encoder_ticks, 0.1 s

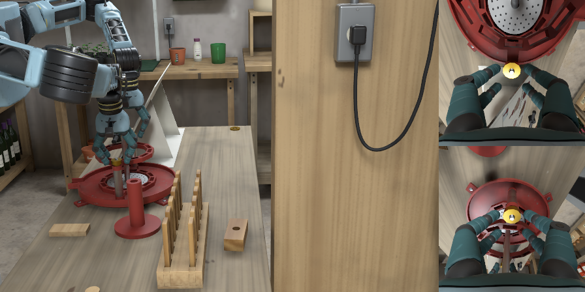R joints 81 46 -102 129 74 -69 -91, 338 -81 138, 1 18 -98, -100 8 0, 36, tips 19 -26 131, 19 26 131, -19 26 131, -19 -26 131. L joints 105 38 -125 119 88 -62 69, 383 130 135, 0 0 -100, -99 15 0, 36, tips 19 26 131, 19 -26 131, -19 -26 131, -19 27 131. Torso joints 747. Base. Camera 387 -1365 596, 16 93 -33, 98 -18 -3
2974,2572,885,3510,2886,1262,1012,36,19,-26,131,19,26,131,-19,26,131,-19,-26,131,3248,2480,621,3406,3052,1346,2837,36,19,26,131,19,-26,131,-19,-26,131,-19,27,131,747,0,0,2048

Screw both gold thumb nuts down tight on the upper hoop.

2974,2569,886,3509,2886,1261,1014,36,19,-26,131,19,26,131,-19,27,131,-19,-27,131,3247,2480,621,3405,3051,1347,2835,36,19,27,131,19,-26,131,-19,-27,131,-19,27,131,747,0,0,2048
